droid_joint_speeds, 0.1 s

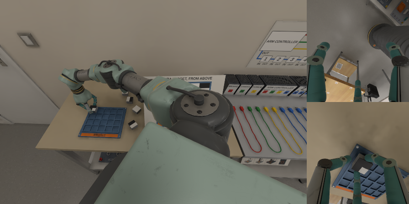R joints 74 25 -93 41 -118 88 -36, 628 -301 42, -3 -2 -100, -89 -45 3, 41, tips 0 -27 145, 26 13 146, -27 13 146. L joints -8 127 15 117 -82 93 -87, 354 385 407, 0 0 -100, 0 -100 0, 142, tips 0 82 147, 71 -41 147, -71 -41 147. Torso joints 489. Base. Head -62 50. Camera 62 -66 670, 30 -56 -77, -88 -48 0

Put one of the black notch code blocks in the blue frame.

[0.00, 0.01, 0.00, 0.04, -0.01, 0.00, 0.02, 0.58, 0.000, 0.000, 0.000, 0.000, 0.000, 0.000, -0.009, 0.016, 0.001, 0.02, -0.01, -0.01, 0.01, 0.00, 0.00, 0.00, 0.00, 0.000, 0.000, 0.000, 0.000, 0.000, 0.000, 0.000, 0.000, 0.000, 0.000, 0.000, 0.000, 0.00, 0.00, 0.00]
